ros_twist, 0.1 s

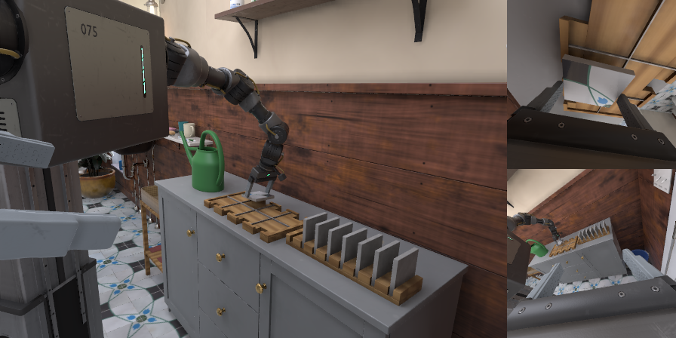R 345 -347 435, 35 87 -34, 86 -44 -26, 110. L 210 745 76, -32 18 -93, -60 -79 5, 99. Base. Camera 536 -524 505, -26 94 -24, 96 27 2

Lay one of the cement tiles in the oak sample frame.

right_twist: {linear: {x: 0.000, y: 0.000, z: 0.000}, angular: {x: 0.00, y: 0.00, z: 0.00}}
right_gripper: {position: 0.110}
left_twist: {linear: {x: 0.003, y: -0.001, z: -0.004}, angular: {x: 0.00, y: 0.00, z: 0.00}}
left_gripper: {position: 0.090}
cmd_vel: {linear: {x: 0.000, y: 0.000}, angular: {z: 0.00}}
